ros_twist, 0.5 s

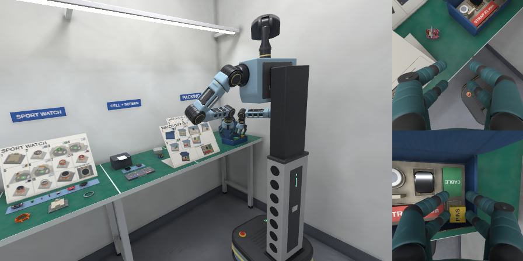R 499 -207 65, 35 -20 -91, 13 -96 26, 24, tips 19 -20 131, 19 20 131, -19 20 131, -19 -20 131. L 350 57 148, 45 -26 -85, -59 -80 -7, 32, tips 19 24 131, 19 -24 131, -19 -24 131, -19 24 131. Base. Camera -707 881 506, 86 -46 -23, -49 -87 -8

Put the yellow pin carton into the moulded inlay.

right_twist: {linear: {x: 0.000, y: -0.001, z: -0.026}, angular: {x: 0.00, y: 0.00, z: 0.00}}
right_gripper: {position: 0.024}
right_thumb: {thumb_x: 0.000, thumb_y: 0.000, thumb_z: 0.000}
right_index: {index_x: 0.000, index_y: 0.000, index_z: 0.000}
right_middle: {middle_x: 0.000, middle_y: 0.000, middle_z: 0.000}
right_ring: {ring_x: 0.000, ring_y: 0.000, ring_z: 0.000}
left_twist: {linear: {x: 0.000, y: 0.000, z: 0.000}, angular: {x: 0.00, y: 0.00, z: 0.00}}
left_gripper: {position: 0.032}
left_thumb: {thumb_x: 0.000, thumb_y: 0.000, thumb_z: 0.000}
left_index: {index_x: 0.000, index_y: 0.000, index_z: 0.000}
left_middle: {middle_x: 0.000, middle_y: 0.000, middle_z: 0.000}
left_ring: {ring_x: 0.000, ring_y: 0.000, ring_z: 0.000}
cmd_vel: {linear: {x: 0.000, y: 0.000}, angular: {z: 0.000}}
